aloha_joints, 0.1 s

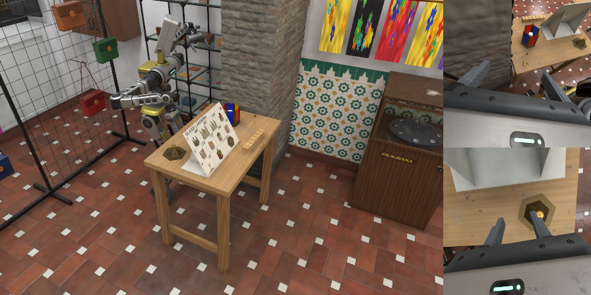R joints 91 101 -86 127 -96 78 28, 347 -417 165, 33 -1 -94, -4 -100 0, 54. L joints 94 132 -38 131 -35 81 -21, 205 335 406, 66 -41 -63, -58 -81 -9, 110. Torso joints 424. Base. Camera 1148 -1888 1223, -27 76 -59, 94 33 -1
[1.638, 2.307, -0.665, 2.280, -0.602, 1.422, -0.363, 1.00, 1.590, 1.771, -1.495, 2.208, -1.673, 1.354, 0.491, 0.49, 0.424, 0.000, 0.000, 0.000]

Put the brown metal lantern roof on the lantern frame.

[1.635, 2.305, -0.661, 2.277, -0.601, 1.422, -0.362, 1.00, 1.586, 1.866, -1.571, 2.143, -1.677, 1.269, 0.338, 0.49, 0.424, 0.000, 0.000, 0.000]
